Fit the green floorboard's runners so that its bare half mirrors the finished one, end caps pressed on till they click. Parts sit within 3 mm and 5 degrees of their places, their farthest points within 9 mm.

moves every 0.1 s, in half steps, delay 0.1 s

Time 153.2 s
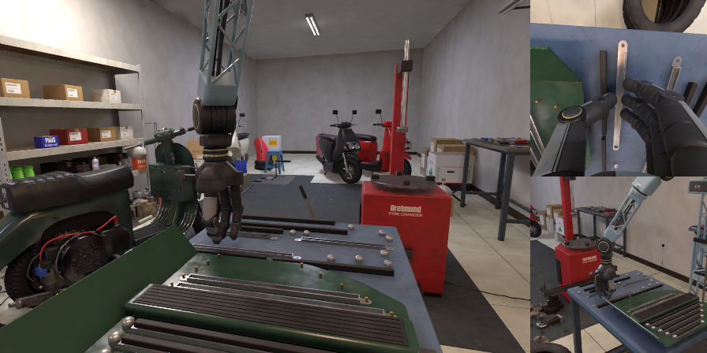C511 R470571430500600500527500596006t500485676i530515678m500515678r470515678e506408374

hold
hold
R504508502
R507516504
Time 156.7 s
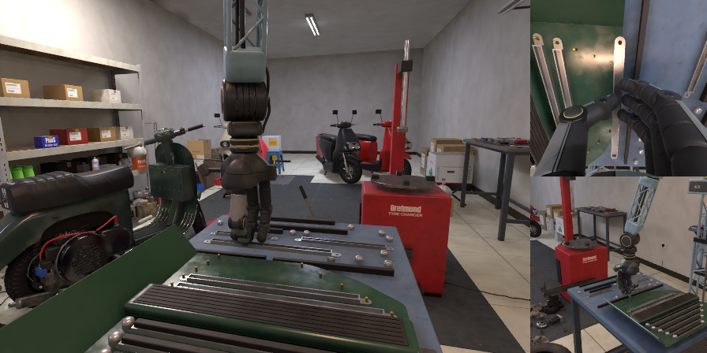C511 R488564404500600501528500596001t500490673i530509675m500515678r470509675e506386369

R490502434
R491504450
R495504468
R498502483
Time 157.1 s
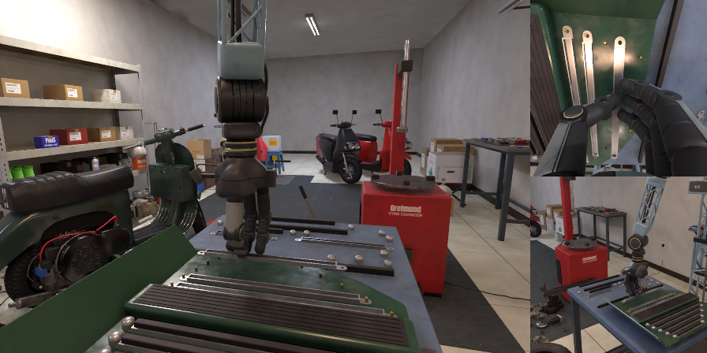C511 R487564392500600500527500596001t500490673i530509675m500515678r470509675e505385362

Re498506490
hold
hold
R500500500
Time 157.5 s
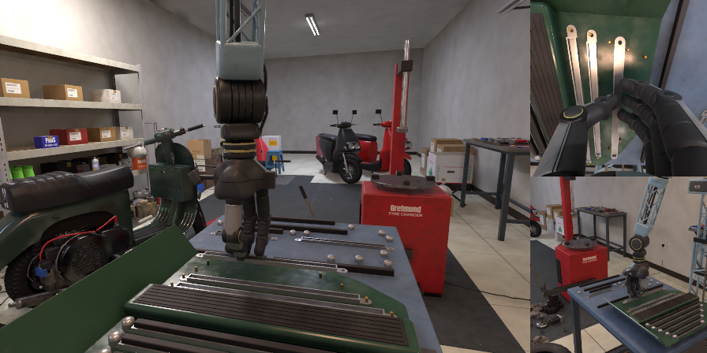C511 R487565391500600500527500596001t500490673i530509675m500515678r470509675e505386359

R498500495
R495502484
R494504477
R495506479
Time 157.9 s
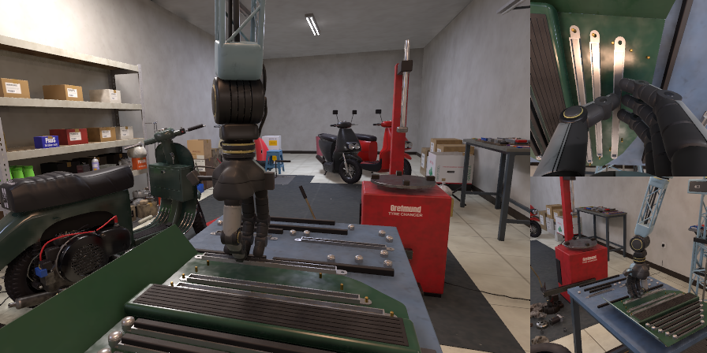C511 R486565389500600500527500596001t500490673i530509675m500515678r470509675e505386359

R497510489
R499512497
R500514500
R500514500
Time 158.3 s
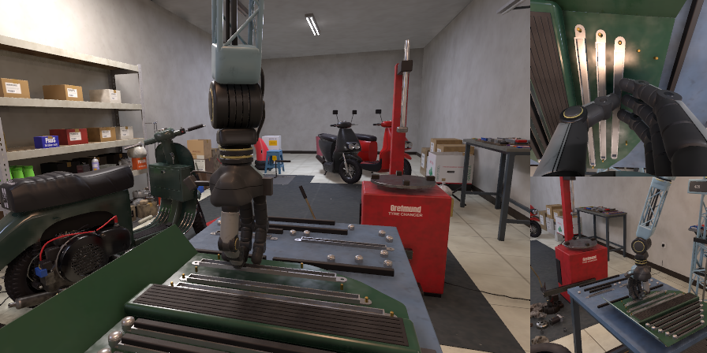C511 R485567387500600500527500596001t500490673i530509675m500515678r470509675e505388356

R500516500
R500516500
R500514500
hold
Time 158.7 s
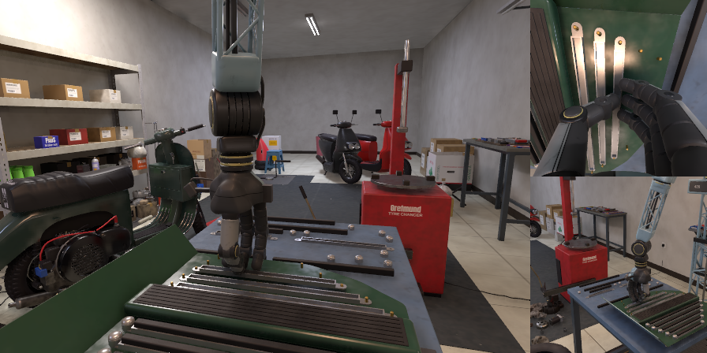C511 R485570386500600500527500596001t500490673i530509675m500515678r470509675e505391357

hold
hold
R502500501t500492504i500508502r500508502
Rt500487506i500510502r500510502
Rt500484506
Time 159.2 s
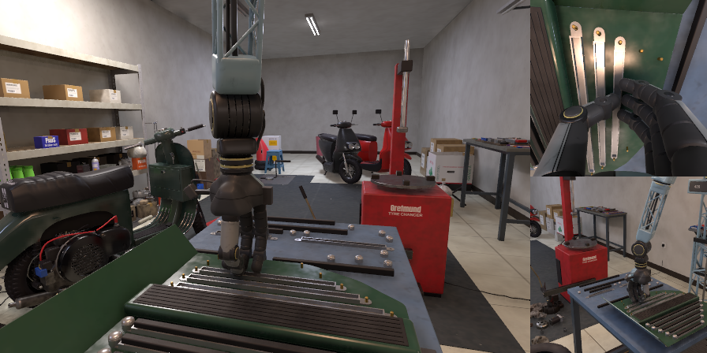C511 R485571386500600500527500596001t500490673i530509675m500515678r470509675e505391357

Rt500481506
Rt500484504i500500501r500500501
Rt500494502i500498500r500498500
Rt500501499i500497499r500497499
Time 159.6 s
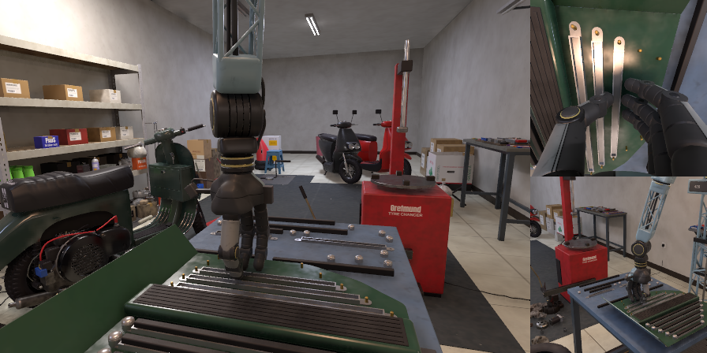C511 R486571387500600500527500596012t500479678i530518677m500515678r470518677e505391358

Rt500507497i500498499r500498499
Rt500513494
Rt500516493
Rt500511495
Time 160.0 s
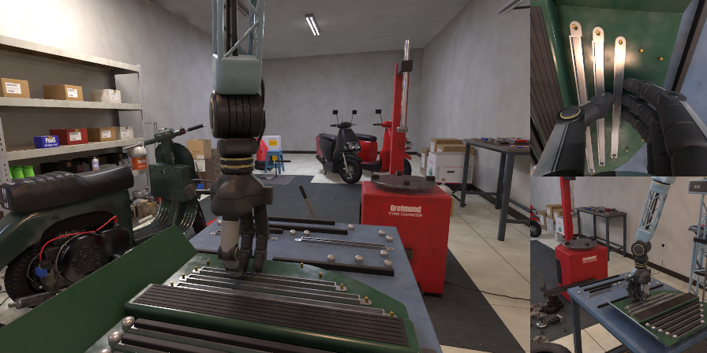C511 R485571386500600500527500596008t500484676i530516676m500515678r470516677e505391357

Rt500506498
Rt500497502
Rt500491505
Rt500486507
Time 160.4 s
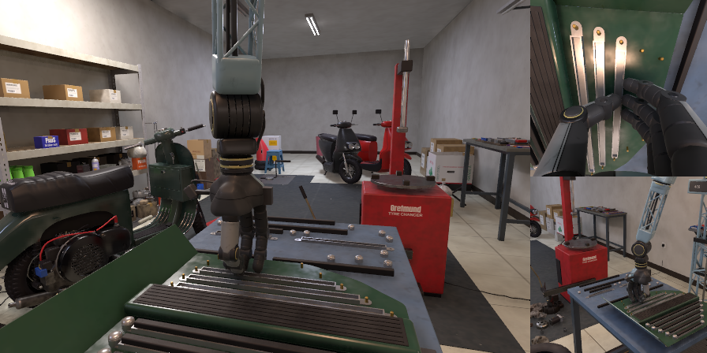C511 R485571386500600500527500596000t500492673i530516676m500515678r470516676e505391357

R501492498t500483507
R501482498t500482506
R509470505
R518462517t500502498i500499501r500499501
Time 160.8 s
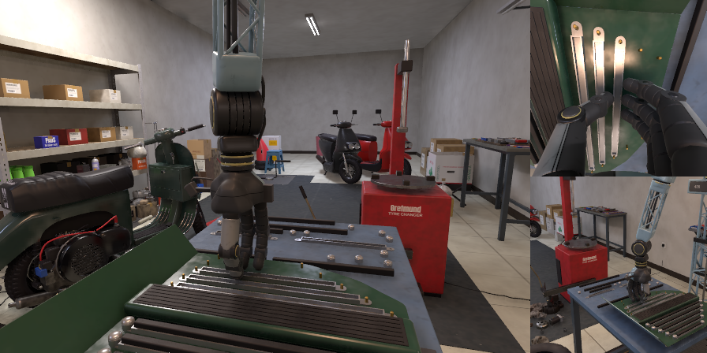C511 R486569386500600500527500596014t500478679i530516676m500515678r470516676e505390357

R539468537t500510496e508460554
R555480554t500512495e513464591
R572492570500502500500e516478606
R576496574498504499500i500500501e516488590
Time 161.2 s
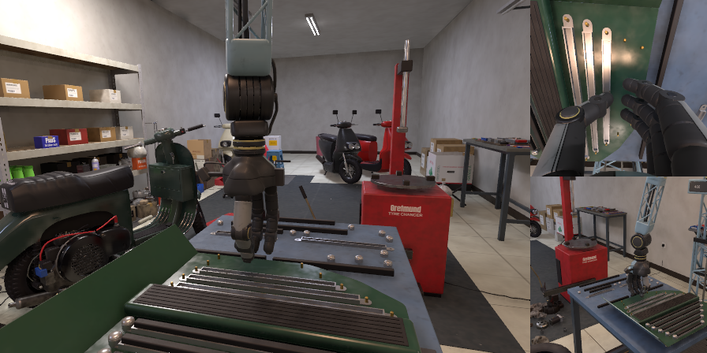C511 R492563393500600500527500596011t500481678i530515677m500515678r470515677e506382368

R583500574e514498568
R583502574r500500501e510502549
R584502576t500501500
R583502578500502500500
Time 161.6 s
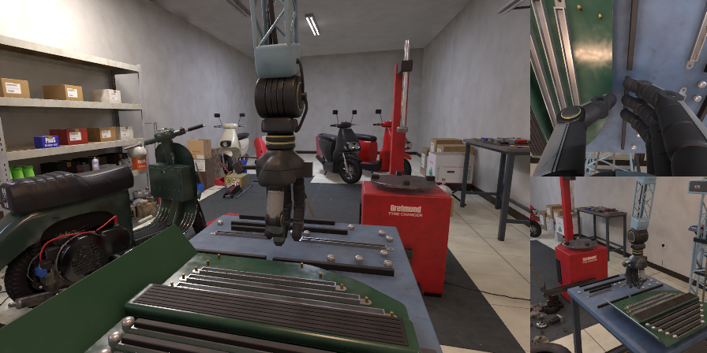C511 R508563407500600499529501596007t500484676i530515678m500515678r470515678e509381383

R581500577
R581502577501502498500
R579510574501502498500
R576522570
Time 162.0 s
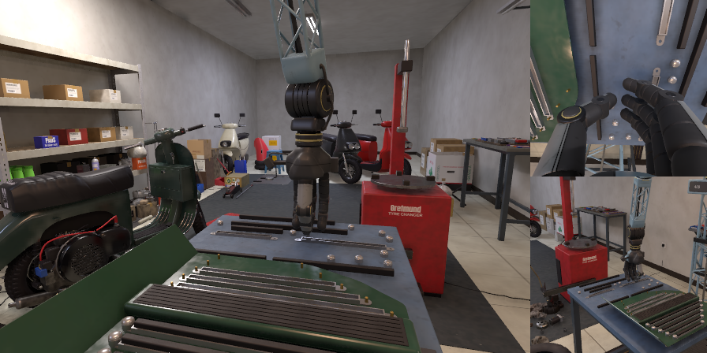C511 R524563423500600499530501596007t500485676i530515678m500515678r470515678e510384389

R564532559
R550534547
R533530531
R521522520502502501500
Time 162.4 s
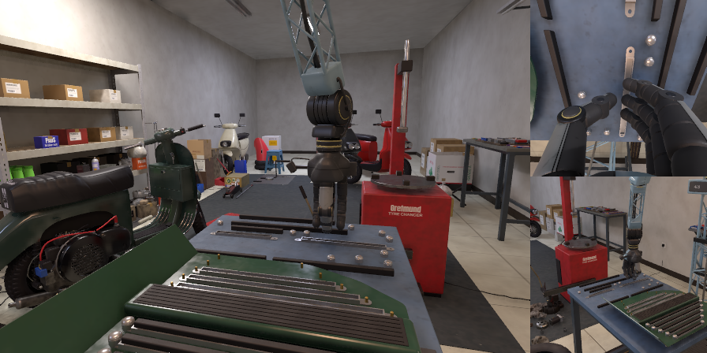C511 R537568435500600499530501595007t500485676i530515678m500515678r470515678e512393397

R510512510
hold
hold
hold
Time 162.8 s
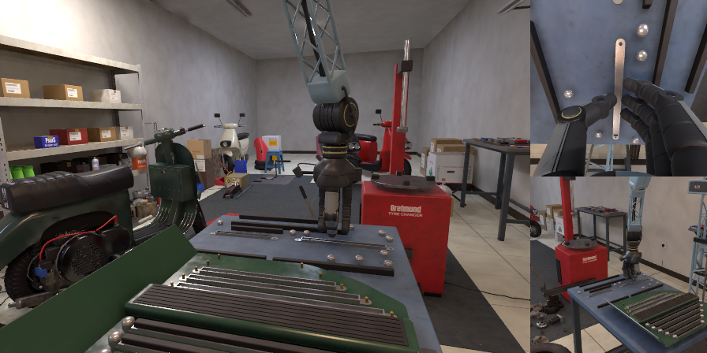C511 R540572438500600500531500595007t500485676i530515678m500515678r470515678e513397399

R499508502
R499516502
R500522500
R500522500
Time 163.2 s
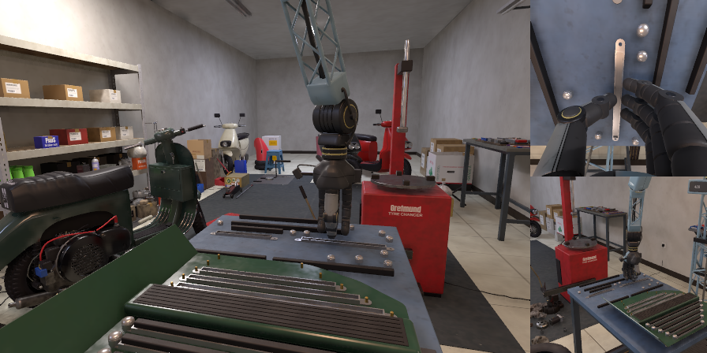C511 R540573438500600500531500595007t500485676i530515678m500515678r470515678e513399399

R503520499
R500516500
R500508500
hold
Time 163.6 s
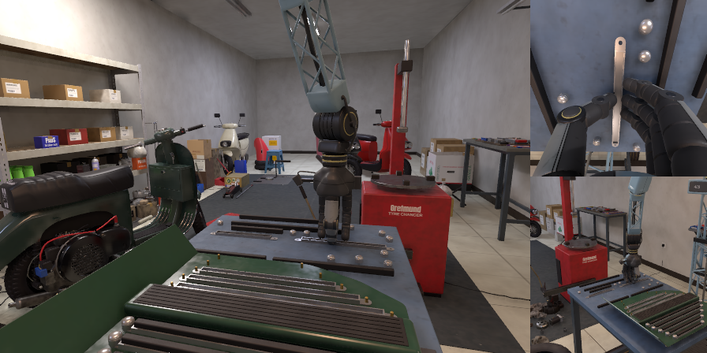C511 R540577438500600500531500595007t500485676i530515678m500515678r470515678e513402399

hold
Ri500489495r500489495
Rt500513495i500486494r500486494
Rt500523488i500486494r500486494
Ri500487493r500487493
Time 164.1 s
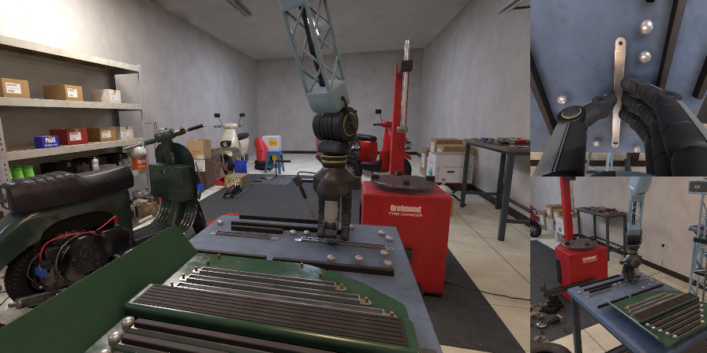C511 R540577438500600500531500595006t500486675i530509676m500515678r470509676e513402399

Ri500487493r500487493
hold
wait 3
R500492500
R500478500
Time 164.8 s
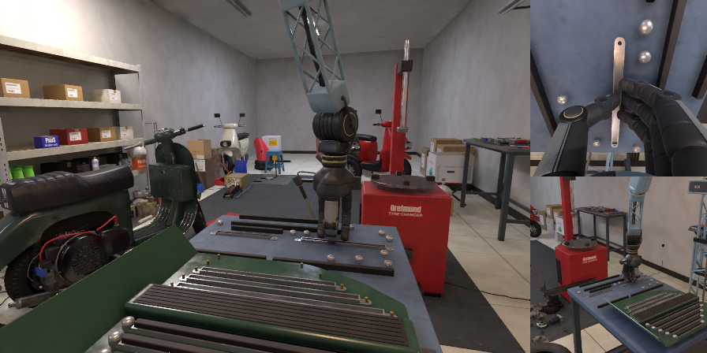C511 R540577438500600500531500595001t500490674i530508675m500515678r470508675e513402399

R495458497
R489444492
R475442480
R459452467500498500500
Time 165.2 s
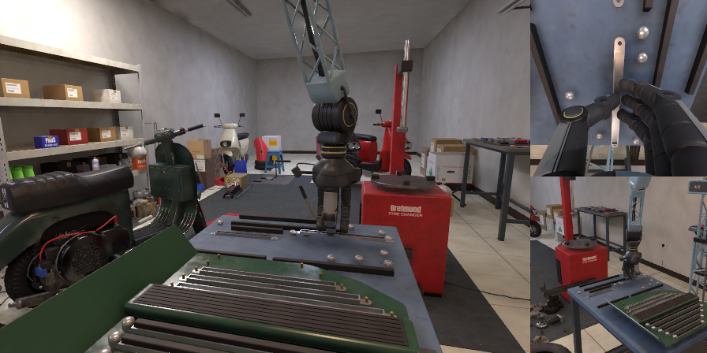C511 R539570437499600500531500595001t500490674i530508675m500515678r470508675e512395398

R437472448
R422488434
R412498426498498499500
R408498426
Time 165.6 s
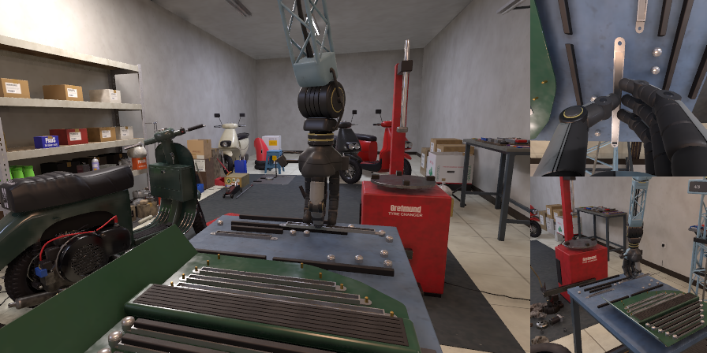C511 R528563428499600500530500595001t500490674i530508675m500515678r470508675e511386391

R408498426500498500500
R409500424500498500500e494486469
R411500425500496500500e488496450
R413500429e481506420
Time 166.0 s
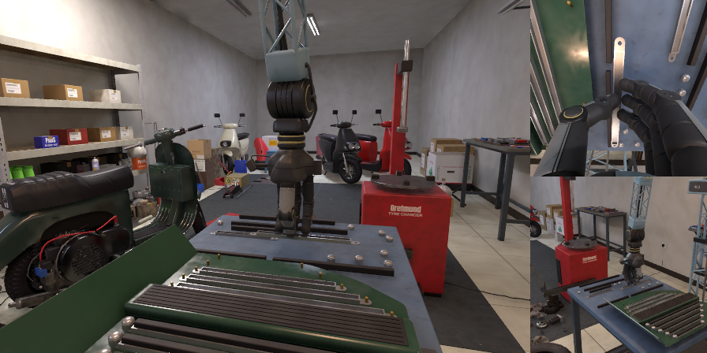C511 R510563413500600500529500596001t500490674i530508675m500515678r470508675e510382386

R424502439e480514406
R439504449e483520407
R458506464499500502500
R474508477
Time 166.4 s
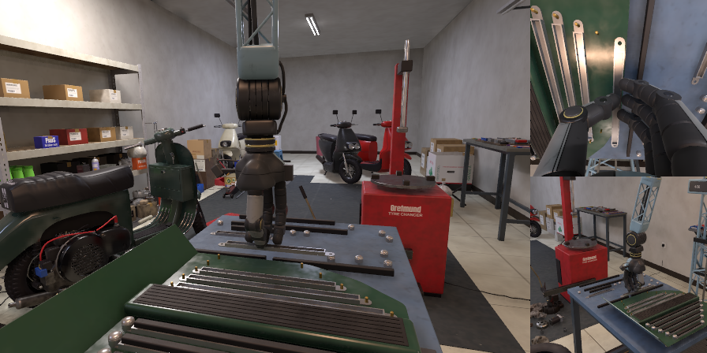C511 R495564401500600500527500596001t500490674i530508675m500515678r470508675e506384368

R487504491
hold
hold
hold
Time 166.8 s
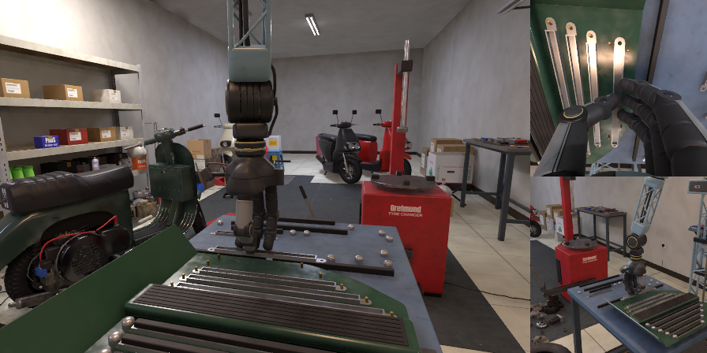C511 R491565398500600500527500596001t500490674i530508675m500515678r470508675e505386364

hold
hold
R497502489
R493504478
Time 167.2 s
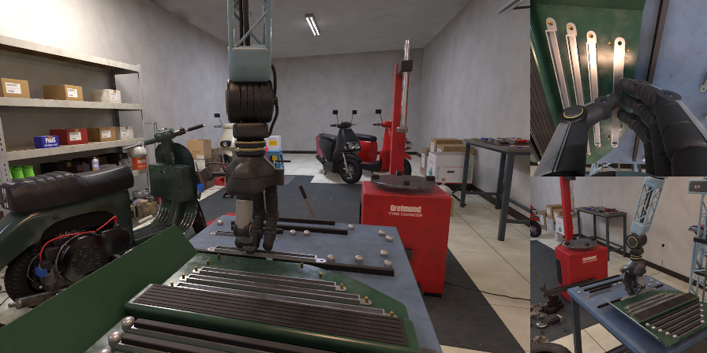C511 R491565398499600500527500596001t500490674i530508675m500515678r470508675e506386365

R493506476
R495508484501498498500
R499512493
R501514498500500500500
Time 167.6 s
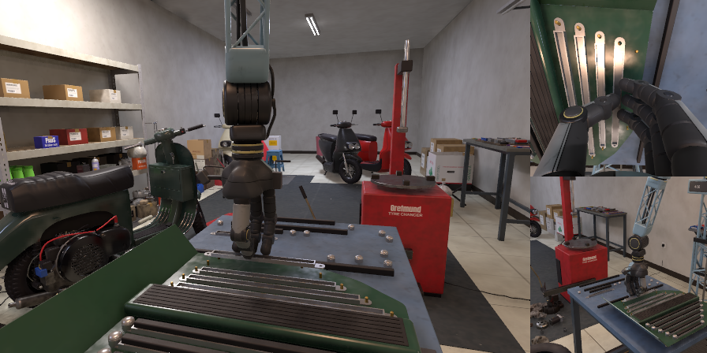C511 R490566394500600500527500596001t500490674i530508675m500515678r470508675e505387361

R500514500
R499514502
R500516500
R501516498
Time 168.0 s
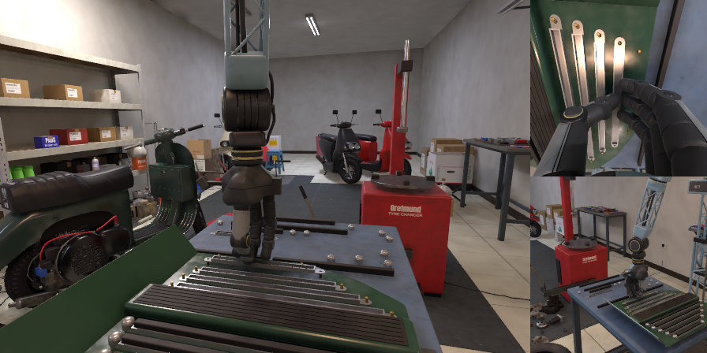C511 R490569394500600500527500596001t500490674i530508675m500515678r470508675e505390361

R500510500
R500504500
hold
hold
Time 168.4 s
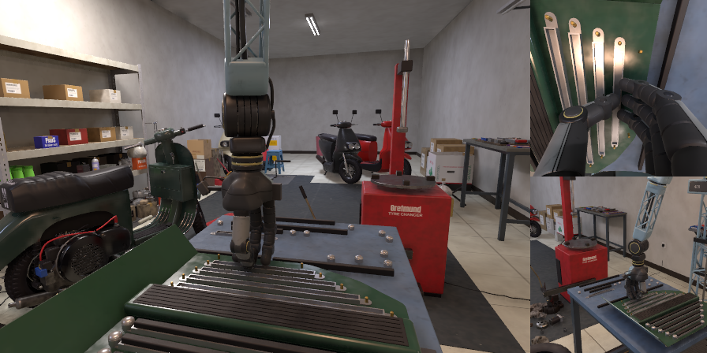C511 R490571394500600500527500596001t500490674i530508675m500515678r470508675e505392362

Rt500490504i500510502r500510502
Rt500486506
Rt500482506i500511502r500511502
Rt500480506i500506501r500506501
